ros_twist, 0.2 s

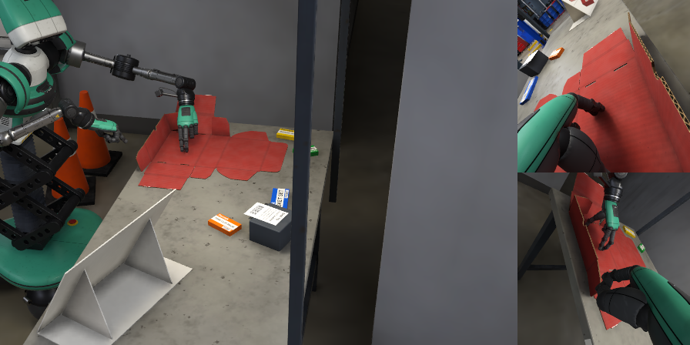R 478 -242 894, 15 -1 -99, 69 71 10, 0, tips 34 80 94, 29 109 123, 5 40 66, -10 38 61, -23 36 59. L 661 23 795, 2 -3 -100, -26 97 -3, 96, tips 15 13 122, 23 -104 125, 6 -107 125, -10 -40 66, -21 -39 60. Base. Camera 1364 -2209 2071, -16 84 -52, 98 18 0

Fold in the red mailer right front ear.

right_twist: {linear: {x: 0.000, y: 0.000, z: 0.000}, angular: {x: 0.00, y: 0.00, z: 0.00}}
right_gripper: {position: 0.000}
right_thumb: {thumb_x: 0.007, thumb_y: -0.008, thumb_z: 0.002}
right_index: {index_x: 0.000, index_y: 0.000, index_z: 0.000}
right_middle: {middle_x: 0.000, middle_y: 0.000, middle_z: 0.000}
right_ring: {ring_x: 0.000, ring_y: 0.000, ring_z: 0.000}
right_little: {little_x: 0.002, little_y: 0.004, little_z: -0.015}
left_twist: {linear: {x: 0.000, y: 0.000, z: 0.000}, angular: {x: 0.00, y: 0.00, z: 0.00}}
left_gripper: {position: 0.089}
left_thumb: {thumb_x: 0.000, thumb_y: 0.000, thumb_z: 0.000}
left_index: {index_x: 0.000, index_y: 0.000, index_z: 0.000}
left_middle: {middle_x: 0.000, middle_y: 0.000, middle_z: 0.000}
left_ring: {ring_x: 0.000, ring_y: 0.000, ring_z: 0.000}
left_little: {little_x: 0.000, little_y: 0.000, little_z: 0.000}
cmd_vel: {linear: {x: 0.000, y: 0.000}, angular: {z: 0.00}}
